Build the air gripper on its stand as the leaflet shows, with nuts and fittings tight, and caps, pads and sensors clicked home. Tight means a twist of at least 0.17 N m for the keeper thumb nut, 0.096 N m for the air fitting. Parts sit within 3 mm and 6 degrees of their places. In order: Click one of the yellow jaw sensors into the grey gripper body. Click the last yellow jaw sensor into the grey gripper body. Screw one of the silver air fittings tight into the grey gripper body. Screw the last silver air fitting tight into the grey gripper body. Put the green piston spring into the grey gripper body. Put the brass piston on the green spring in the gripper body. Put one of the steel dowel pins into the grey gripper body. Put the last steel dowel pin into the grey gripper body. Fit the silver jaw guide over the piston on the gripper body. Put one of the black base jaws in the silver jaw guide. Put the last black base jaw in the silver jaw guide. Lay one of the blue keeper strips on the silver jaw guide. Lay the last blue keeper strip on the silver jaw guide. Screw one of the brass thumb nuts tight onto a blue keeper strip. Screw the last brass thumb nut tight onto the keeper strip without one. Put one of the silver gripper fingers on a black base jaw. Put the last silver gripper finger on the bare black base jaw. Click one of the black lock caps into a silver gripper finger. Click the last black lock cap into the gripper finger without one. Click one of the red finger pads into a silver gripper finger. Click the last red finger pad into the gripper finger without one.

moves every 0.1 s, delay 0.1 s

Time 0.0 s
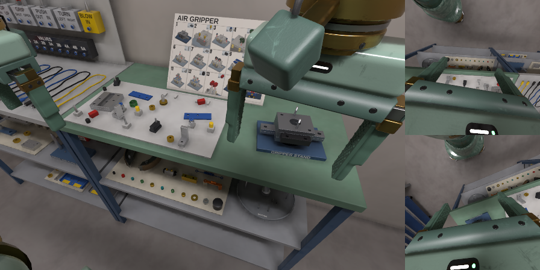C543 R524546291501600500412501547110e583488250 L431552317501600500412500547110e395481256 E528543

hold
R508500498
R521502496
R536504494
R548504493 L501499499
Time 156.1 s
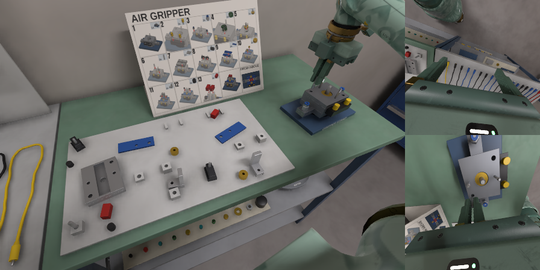C549 R586588379500600500547500412007e610548313 L389552223500600501412500452110e419479158 E471549

hold
hold
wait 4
R500504500
R500508500
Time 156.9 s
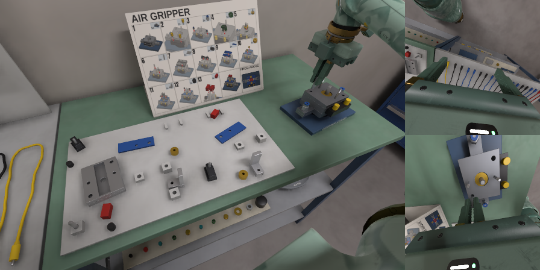C549 R586588379500600500547500412007e610548313 L389552223500600501412500452110e419479158 E471549

R500508500
R500506500
hold
hold
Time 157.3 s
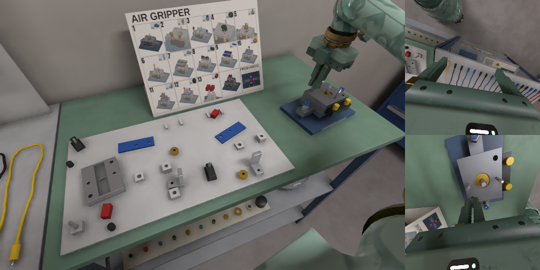C549 R586591379500600500547500412007e610549312 L389552223500600501412500452110e419479158 E471549

hold
R500502500
R500505500
R500506500
R500504500
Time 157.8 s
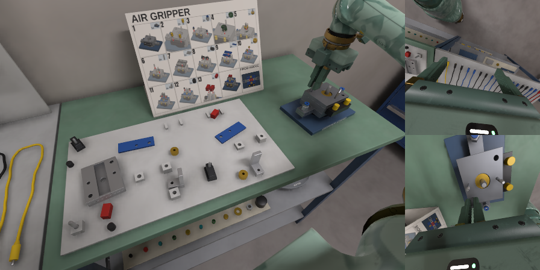C549 R586593379500600500547500412007e610549312 L389552223500600501412500452110e419479158 E471549

R500502500
hold
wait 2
R500500500500500500510
hold
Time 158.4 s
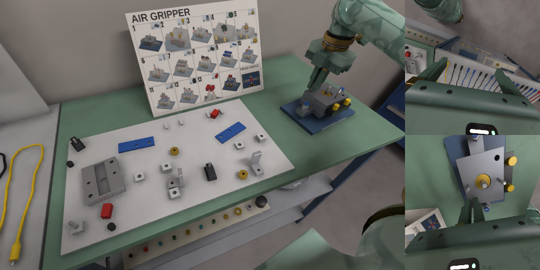C549 R586593379500600500547500412007e610549312 L389552223500600501412500452110e419479159 E471549

hold
hold
R500497499
R500487499
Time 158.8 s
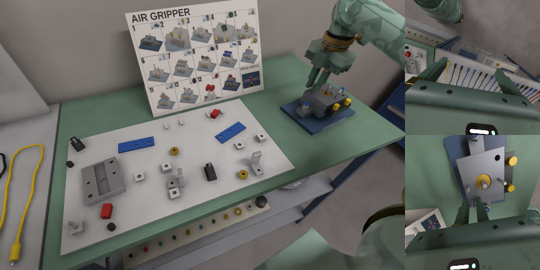C549 R586593379500600500547500412017e610549312 L389552223500600501412500452110e419479158 E471549

R498477498500500500506
R488475491
R476480482
R465490474
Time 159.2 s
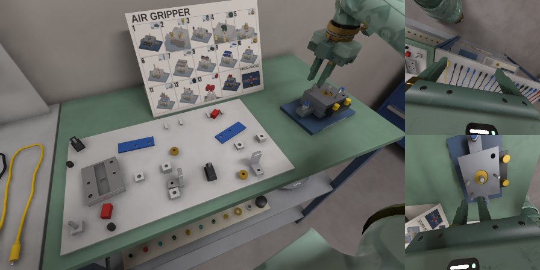C549 R582585377500600500547500412023e611546312 L389552223500600501412500452110e419479158 E471549

R459498470
R456502468
R454503467
R455503467
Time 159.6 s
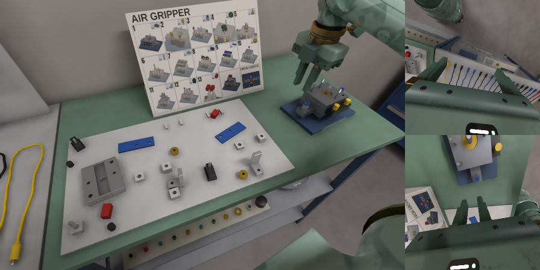C549 R565584364500600501547501412023e611546312 L389552223500600501412500452110e419479158 E471549

R455503467
R455503467499500500500
R455503468
R454503468
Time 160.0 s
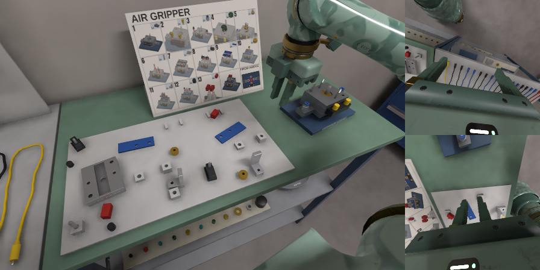C549 R546585351501600501547501412023e605549317 L389552223500600501412500452110e419479158 E471549

R454503467
R454502467
R455502468499500500500
R455503467
